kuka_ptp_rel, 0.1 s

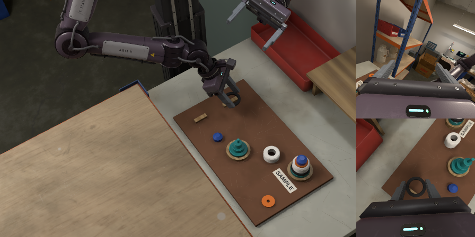R joints 5 35 -72 107 0 -46 -151, 282 23 77, 33 39 -86, 76 -65 0, 52. L joints -37 0 20 136 -76 5 -149, 316 58 379, 48 -88 -7, -82 -47 31, 110. Torso joints 905. Base. Camera 1231 -412 1429, -57 15 -81, 38 92 -10

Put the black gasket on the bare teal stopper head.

R: PTP_REL {A1 0.34, A2 0.09, A3 2.88, A4 0.44, A5 -2.58, A6 -1.07, A7 3.09}
R: GRIP(42.1)
